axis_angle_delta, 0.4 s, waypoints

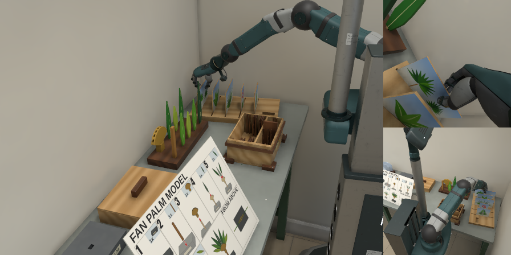R 368 705 118, 39 12 -91, -3 99 11, 20, tips 15 29 125, 21 64 126, 4 65 126. Base. Camera -1192 304 833, 83 25 -50, 26 -97 -5

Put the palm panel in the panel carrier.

position: 0.0 0.0 0.0; gripper: 0.7; thumb: 0.0 0.6 0.0; index: 0.0 -0.8 0.0; middle: 0.0 -0.6 0.0
base: 0.0 0.0 0.0
